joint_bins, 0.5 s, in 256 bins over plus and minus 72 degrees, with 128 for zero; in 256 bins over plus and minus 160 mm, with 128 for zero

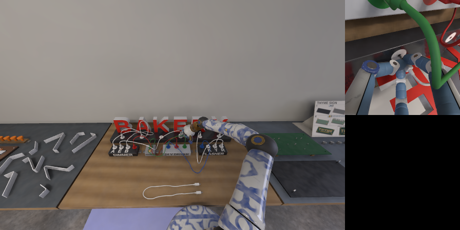R joints 44 64 64 87 141 -34 136, 677 65 63, 37 48 -80, 36 72 60, 0, tips 0 -2 140, 11 3 146, -11 2 145. Torso joints 524. Base. Camera 28 149 717, 82 -2 -58, -2 -100 0

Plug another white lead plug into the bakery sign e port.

126 130 129 122 132 118 128 19 128 128 128 128 128 128 128 128 128 128 128 128 128
